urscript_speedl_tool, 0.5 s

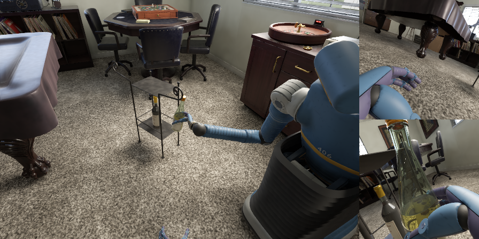R -22 858 1150, -86 34 38, 35 -16 92, 79, tips 14 -3 144, 22 90 142, 5 93 143, -12 94 138. L -17 1103 489, -7 41 91, 99 11 3, 116, tips 15 24 140, 23 -107 142, 6 -107 142, -10 -108 137. Camera 1270, 0 60 80, 100 0 0

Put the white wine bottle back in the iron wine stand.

speedl(in_tool([0.018, 0.031, 0.007, -0.07, 0.00, 0.02]), a=5) # right
rq_move(114) # right
set_thumb([0.000, 0.000, 0.000]) # right
set_index([0.000, 0.000, 0.000]) # right
set_middle([0.000, 0.000, 0.000]) # right
set_ring([0.000, 0.000, 0.000]) # right
speedl(in_tool([0.000, 0.000, 0.000, 0.00, 0.00, 0.00]), a=5) # left
rq_move(0) # left
set_thumb([0.000, 0.000, 0.000]) # left
set_index([0.000, 0.000, 0.000]) # left
set_middle([0.000, 0.000, 0.000]) # left
set_ring([0.000, 0.000, 0.000]) # left
